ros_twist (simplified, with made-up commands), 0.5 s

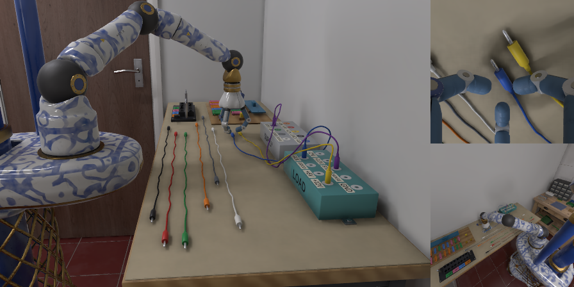R 516 329 869, 0 0 -100, 50 -87 0, 28, tips 0 -22 133, 19 11 133, -19 11 133. Base. Camera 361 -862 1215, 8 95 -31, 100 -8 0

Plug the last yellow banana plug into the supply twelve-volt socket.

twist: {linear: {x: 0.007, y: 0.006, z: -0.021}, angular: {x: 0.00, y: 0.00, z: 0.00}}
gripper: {position: 0.028}
thumb: {thumb_x: 0.000, thumb_y: 0.000, thumb_z: 0.000}
index: {index_x: 0.000, index_y: 0.000, index_z: 0.000}
middle: {middle_x: 0.000, middle_y: 0.000, middle_z: 0.000}
cmd_vel: {linear: {x: 0.000, y: 0.000}, angular: {z: 0.000}}
